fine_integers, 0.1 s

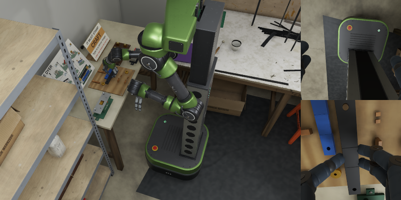R 532 -51 844, 2 0 -100, -100 1 -2, 17, tips 0 -17 144, 12 17 146, -12 17 146. L 222 132 902, 0 0 -100, 0 -100 0, 125, tips 0 71 145, 12 -71 147, -12 -70 147. Base. Camera -238 1089 2369, 23 -54 -81, -94 -34 -4
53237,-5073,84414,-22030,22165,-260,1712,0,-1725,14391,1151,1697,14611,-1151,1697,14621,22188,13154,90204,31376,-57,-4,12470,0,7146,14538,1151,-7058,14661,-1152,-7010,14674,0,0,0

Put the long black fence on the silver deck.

52786,-745,89132,-22131,22074,-249,224,0,92,13615,1152,94,14012,-1152,94,14022,22178,13175,90200,31373,-57,-5,12444,0,7065,14562,1151,-7048,14669,-1152,-7049,14661,-3,1,-1
